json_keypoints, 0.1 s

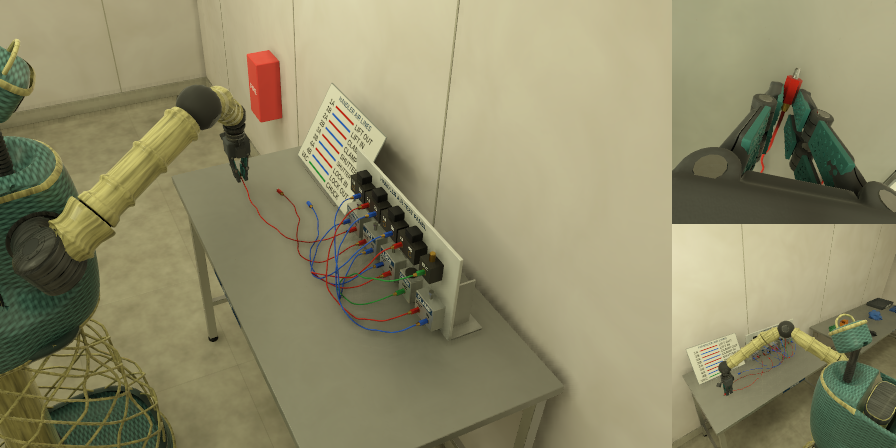R 763 265 67, 2 0 -100, 99 -12 2, 13. Base. Camera 4 -1569 1368, 42 67 -61, 85 -53 0
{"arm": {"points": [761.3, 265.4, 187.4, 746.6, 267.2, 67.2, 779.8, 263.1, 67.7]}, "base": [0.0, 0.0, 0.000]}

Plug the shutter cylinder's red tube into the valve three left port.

{"arm": {"points": [764.7, 218.3, 229.2, 755.5, 220.7, 109.2, 774.8, 215.4, 109.2]}}
